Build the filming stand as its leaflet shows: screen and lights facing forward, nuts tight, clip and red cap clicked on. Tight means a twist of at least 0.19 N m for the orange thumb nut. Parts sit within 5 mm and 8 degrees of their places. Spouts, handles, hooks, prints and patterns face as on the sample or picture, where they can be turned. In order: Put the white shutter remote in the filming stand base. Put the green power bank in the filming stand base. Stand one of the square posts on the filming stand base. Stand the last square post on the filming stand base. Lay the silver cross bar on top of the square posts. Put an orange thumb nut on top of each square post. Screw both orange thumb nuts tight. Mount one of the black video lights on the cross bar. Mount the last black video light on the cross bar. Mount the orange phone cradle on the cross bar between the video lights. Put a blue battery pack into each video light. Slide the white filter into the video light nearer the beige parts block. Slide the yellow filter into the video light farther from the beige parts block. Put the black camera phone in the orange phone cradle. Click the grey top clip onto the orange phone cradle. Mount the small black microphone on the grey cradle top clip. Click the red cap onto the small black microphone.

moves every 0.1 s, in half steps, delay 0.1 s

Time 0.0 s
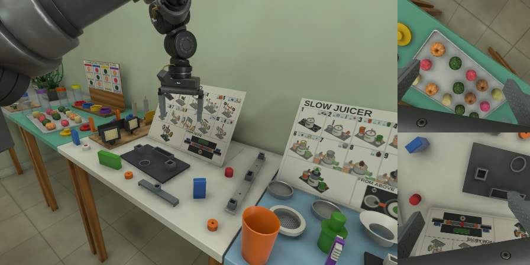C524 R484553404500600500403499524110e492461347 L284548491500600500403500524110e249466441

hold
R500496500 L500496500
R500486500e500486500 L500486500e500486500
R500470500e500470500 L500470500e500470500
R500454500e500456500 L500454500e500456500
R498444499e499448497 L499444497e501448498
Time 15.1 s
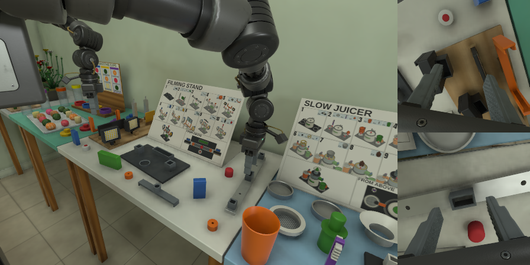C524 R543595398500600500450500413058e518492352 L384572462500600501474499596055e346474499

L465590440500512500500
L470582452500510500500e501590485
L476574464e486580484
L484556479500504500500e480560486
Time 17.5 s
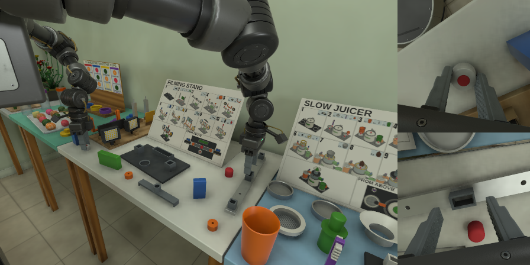C524 R543595398500600500450500413058e518492352 L375606448501600500484500599030e344505494

L504450506
L513422520500502500500e512440517
L523406531499506502500
L545402540501508503500
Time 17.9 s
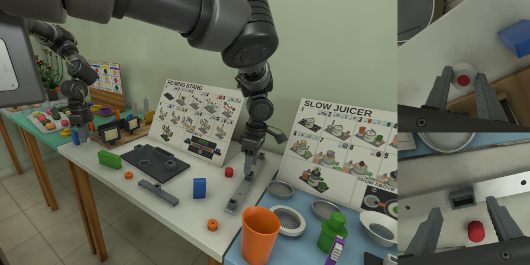C524 R543595398500600500450500413058e518492352 L377595450501600500485501599030e344499496

L565408536502510501500
L588426516500514500500
L601446489500516500500
L608468461500516500500
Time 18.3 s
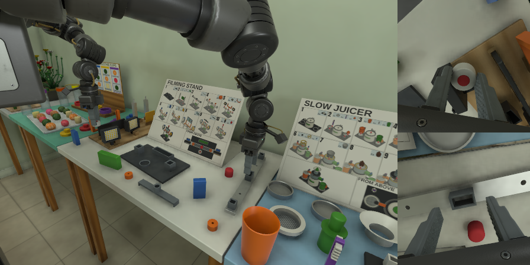C524 R543595398500600500450500413058e518492352 L390579455501600499492501600030e353485499

L606484443500516500500e655486474
L602498428500518500500
L600506424500518500500
L597514420500518500500
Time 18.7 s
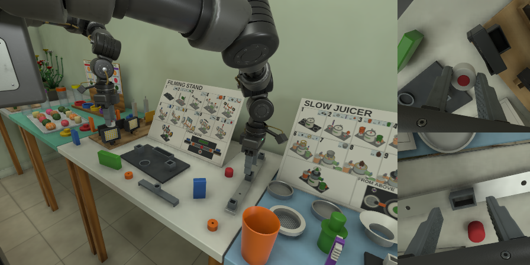C524 R543595398500600500450500413058e518492352 L410576443500600500504500600030e382482494

L594520421500516500500
L593528423498516499500
L594534426499516497500e595530429
L592544431499514497500e583536427
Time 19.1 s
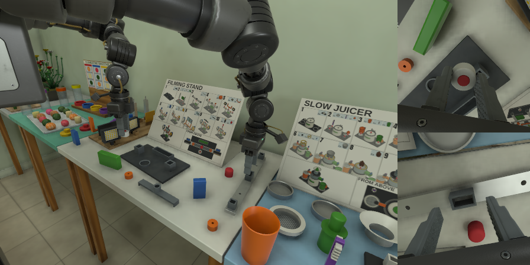C524 R543595398500600500450500413058e518492352 L429580428500600499515501599030e406487482

L589552437501512498500e574538427
L572558453500508500500
L555560469501506498500
L532554485
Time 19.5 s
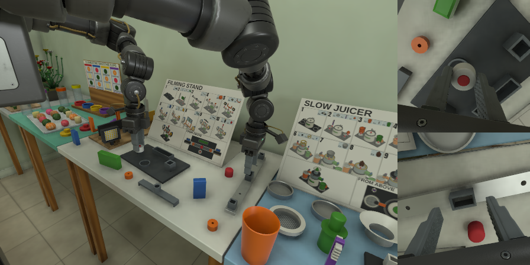C524 R543595398500600500450500413058e517492352 L444590417500600499522501598030e420494468

L513540495
L503522499
hold
hold
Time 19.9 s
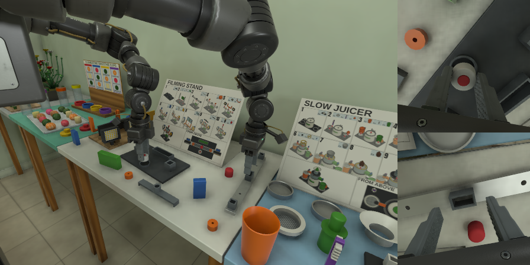C524 R543595398500600500450500413058e517492352 L447598416501600500523500597030e422500464

L499500502
hold
L499504502499500502500
L500508500
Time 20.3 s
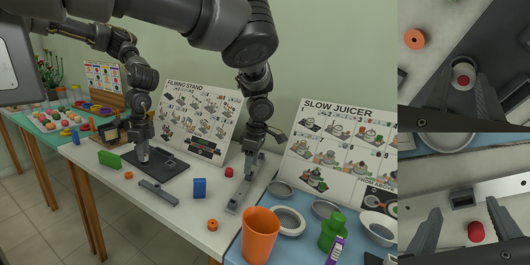C524 R543595398500600500450500413058e517492352 L447598416501600500523500597030e422500464

L501514498
L501516498
L501518498
L500516500
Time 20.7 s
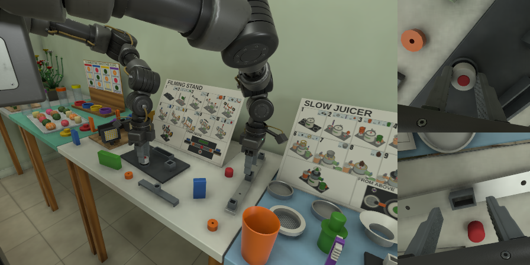C524 R543595398500600500450500413058e517492352 L448600416500600499523501597030e422502463

L498514499
hold
hold
L500500500
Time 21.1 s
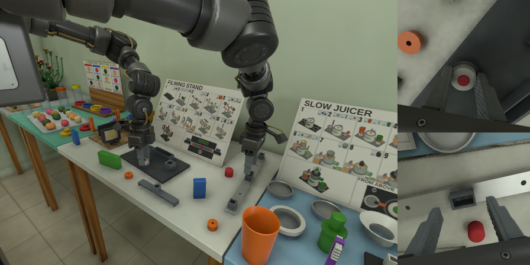C524 R543595398500600500450500413058e517492352 L447603416500600499523501597030e421504463

hold
L500500500500500500516
hold
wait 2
L500496500
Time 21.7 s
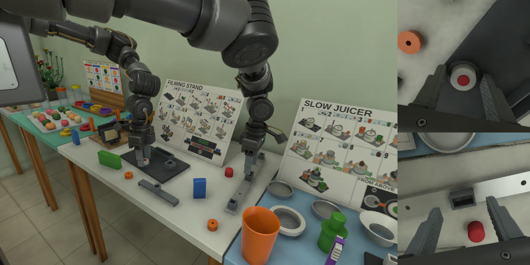C524 R543595398500600500450500413058e517492352 L448603416500600499523501597046e421504463

L500480500
L496458500500502500500
L479436501500506500500e502452519
L457424501500510500496e497444525
